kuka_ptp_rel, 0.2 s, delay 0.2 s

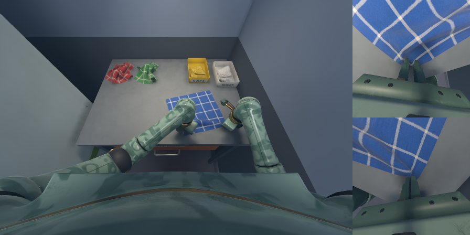R joints 7 17 -9 114 62 -127 12, 399 -260 822, 18 1 -98, 73 -67 12, 2. L joints 28 -5 -51 90 62 -131 67, 370 -40 815, 4 -3 -100, -57 -82 0, 14. Torso joints 365. Base. Head 0 60. Camera 123 0 1385, 50 0 -87, 0 -100 0

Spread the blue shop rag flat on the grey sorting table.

R: PTP_REL {A1 -1.79, A2 -0.08, A3 0.25, A4 1.87, A5 0.07, A6 -0.65, A7 1.38}
R: GRIP(0.0)
L: PTP_REL {A1 -0.69, A2 0.67, A3 0.17, A4 1.29, A5 0.31, A6 -0.67, A7 0.32}
